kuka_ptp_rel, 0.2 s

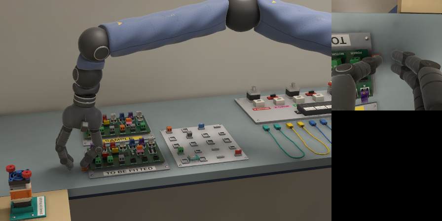R joints 102 -1 -108 59 -71 15 113, 957 174 30, 14 10 -98, 76 63 17, 17, tips 0 -20 177, 15 18 178, -15 19 178. Torso joints 525. Base. Camera 6 1234 774, 48 -78 -39, -85 -52 -1

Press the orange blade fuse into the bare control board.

PTP_REL {A1 0.01, A2 0.02, A3 0.03, A4 0.05, A5 -0.01, A6 -0.02, A7 0.02}
GRIP(17.1)
